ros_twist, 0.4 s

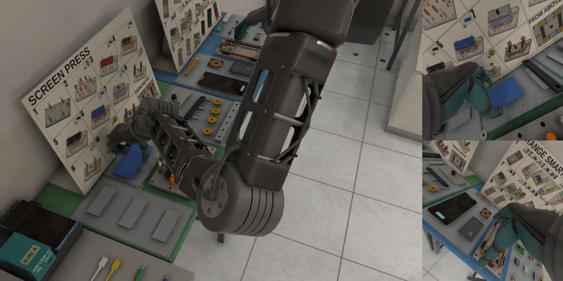R 158 -339 91, 0 0 -100, 100 0 0, 96, tips 15 -12 123, 21 106 124, 4 106 125, -13 107 122. L 414 175 33, 1 0 -100, -98 19 -1, 44, tips 15 -7 124, 15 -88 125, 7 -43 74, -10 -40 66. Base. Camera 83 781 801, 13 -67 -73, -98 -21 2

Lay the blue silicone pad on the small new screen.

right_twist: {linear: {x: 0.000, y: 0.000, z: 0.000}, angular: {x: 0.00, y: 0.00, z: 0.00}}
right_gripper: {position: 0.096}
right_thumb: {thumb_x: 0.000, thumb_y: 0.000, thumb_z: 0.000}
right_index: {index_x: 0.000, index_y: 0.000, index_z: 0.000}
right_middle: {middle_x: 0.000, middle_y: 0.000, middle_z: 0.000}
right_ring: {ring_x: 0.000, ring_y: 0.000, ring_z: 0.000}
left_twist: {linear: {x: -0.001, y: 0.001, z: -0.036}, angular: {x: 0.00, y: 0.00, z: 0.00}}
left_gripper: {position: 0.044}
left_thumb: {thumb_x: 0.000, thumb_y: 0.000, thumb_z: 0.000}
left_index: {index_x: 0.000, index_y: 0.000, index_z: 0.000}
left_middle: {middle_x: 0.000, middle_y: 0.000, middle_z: 0.000}
left_ring: {ring_x: 0.000, ring_y: 0.000, ring_z: 0.000}
cmd_vel: {linear: {x: 0.000, y: 0.000}, angular: {z: 0.000}}
